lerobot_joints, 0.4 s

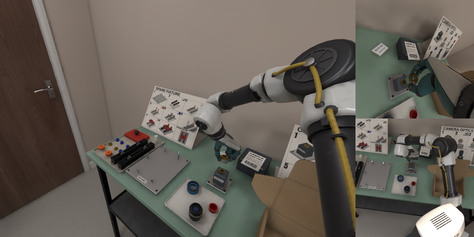R joints -31 141 86 -74 74 -57, 435 -475 1000, 0 0 -100, -35 -94 0, 27, tips 16 28 124, 24 70 125, 6 69 125, -10 43 56, -22 42 51. Torso joints 289. Base. Camera 113 -52 1418, 76 -46 -45, -50 -86 4
{"j1.pos": -30.8, "j2.pos": 141.5, "j3.pos": 86.2, "j4.pos": -73.9, "j5.pos": 74.0, "j6.pos": -56.7, "grip.pos": 28, "thumb_x.pos": 16.0, "thumb_y.pos": 27.8, "thumb_z.pos": 123.8, "index_x.pos": 24.0, "index_y.pos": 70.3, "index_z.pos": 125.2, "middle_x.pos": 6.3, "middle_y.pos": 68.5, "middle_z.pos": 124.8, "ring_x.pos": -9.9, "ring_y.pos": 43.3, "ring_z.pos": 55.7, "little_x.pos": -21.9, "little_y.pos": 42.1, "little_z.pos": 50.8, "t1.pos": 289.1, "forward.pos": 0.0, "left.pos": 0.0, "turn_left.pos": 0.0}

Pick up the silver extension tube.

{"j1.pos": -30.8, "j2.pos": 141.0, "j3.pos": 86.1, "j4.pos": -74.3, "j5.pos": 74.0, "j6.pos": -56.8, "grip.pos": 12, "thumb_x.pos": 18.3, "thumb_y.pos": 46.9, "thumb_z.pos": 117.7, "index_x.pos": 22.2, "index_y.pos": 58.3, "index_z.pos": 122.1, "middle_x.pos": 6.5, "middle_y.pos": 60.4, "middle_z.pos": 121.7, "ring_x.pos": -10.2, "ring_y.pos": 42.7, "ring_z.pos": 55.9, "little_x.pos": -21.3, "little_y.pos": 41.3, "little_z.pos": 51.1, "t1.pos": 289.1, "forward.pos": 0.0, "left.pos": 0.1, "turn_left.pos": 0.0}
